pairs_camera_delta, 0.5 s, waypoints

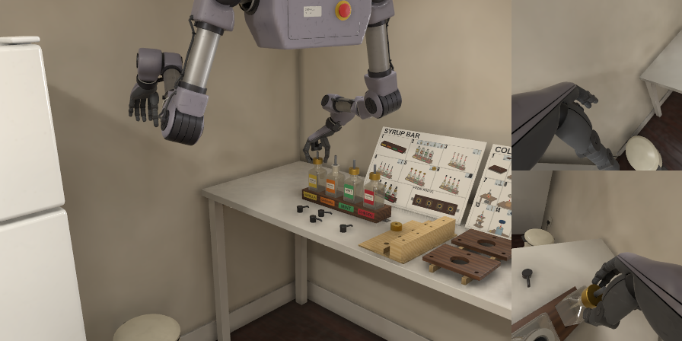R 242 -44 1976, 5 95 30, -92 -7 39, 45, tips 15 17 124, 23 76 126, 5 77 125, -11 40 66, -27 38 59. L -339 -163 1642, 4 96 29, 43 25 -87, 96, tips 15 12 123, 26 -105 124, 5 -106 125, -16 -106 122, -40 -102 103. Base. Camera 703, -4 -96 -29

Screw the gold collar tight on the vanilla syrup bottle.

R: position x=-1 y=-1 z=+0 rotation rx=-3.3 ry=-58.3 rz=-16.8 grip=-1 thumb thumb_x=+0 thumb_y=+0 thumb_z=+0 index index_x=+0 index_y=+0 index_z=+0 middle middle_x=+0 middle_y=+0 middle_z=+0 ring ring_x=+0 ring_y=+0 ring_z=-1 little little_x=+0 little_y=+0 little_z=-1 | L: position x=+0 y=+0 z=+0 thumb thumb_x=+0 thumb_y=+0 thumb_z=+0 | base forward=+0 left=+0 turn_left=+0.0
